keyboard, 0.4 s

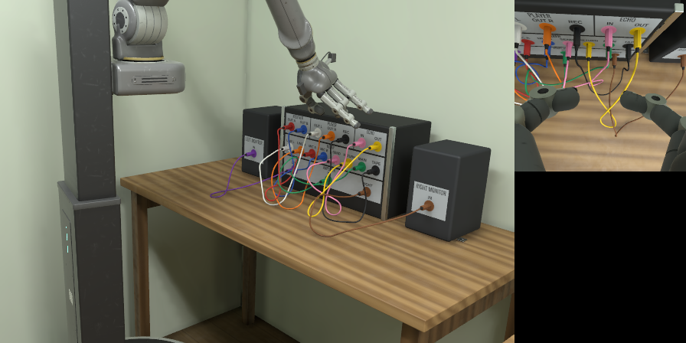R 221 275 1644, 42 83 35, 65 -1 -76, 45, tips 0 -36 158, 30 125 157, 0 33 160, -30 125 157. Camera 599, 1 27 96, 100 -3 0

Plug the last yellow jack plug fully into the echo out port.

> a33 r36 w25 i1 q1 l1
